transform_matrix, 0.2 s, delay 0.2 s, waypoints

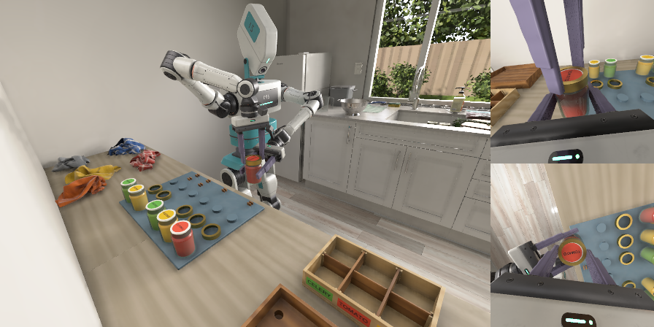R 381 -360 1080, 0 1 -100, -39 -92 -1, 67. L 385 -381 1025, 14 -95 -27, -99 -14 1, 69. Base. Camera 942 -918 1419, -67 62 -42, 70 71 -7
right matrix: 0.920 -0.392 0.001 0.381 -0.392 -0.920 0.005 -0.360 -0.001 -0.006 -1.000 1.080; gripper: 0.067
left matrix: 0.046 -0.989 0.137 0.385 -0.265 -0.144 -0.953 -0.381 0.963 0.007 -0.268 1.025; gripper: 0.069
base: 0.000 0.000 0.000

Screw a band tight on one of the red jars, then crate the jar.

right matrix: 0.330 -0.944 0.006 0.382 -0.944 -0.330 0.003 -0.360 -0.001 -0.007 -1.000 1.081; gripper: 0.061
left matrix: 0.039 -0.990 0.133 0.383 -0.259 -0.138 -0.956 -0.380 0.965 0.003 -0.262 1.026; gripper: 0.058
